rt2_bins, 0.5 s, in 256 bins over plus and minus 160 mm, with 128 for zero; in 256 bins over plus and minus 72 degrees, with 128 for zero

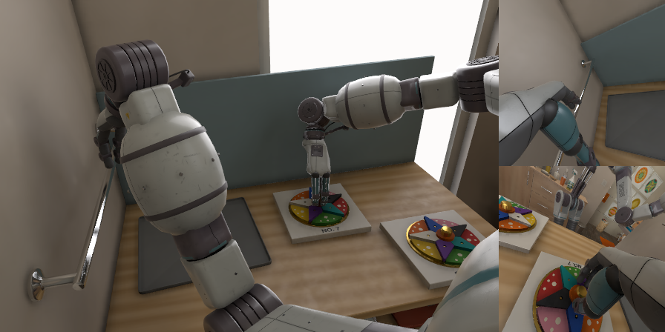R 590 -433 73, -1 2 -100, -55 84 2, 34, tips 22 31 153, 33 85 154, 9 85 155. L 723 70 360, 0 0 -100, -100 0 0, 119, tips 21 14 152, 30 -130 154, 6 -130 154. Base. Camera 104 377 723, 60 -63 -50, -74 -67 -5

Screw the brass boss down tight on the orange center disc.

0 128 127 128 128 128 127 205 128 129 128 128 122 128 128 121 128 128 128 128 128 128 128 0 128 128 128 128 128 128 128 128 128 128 128 128
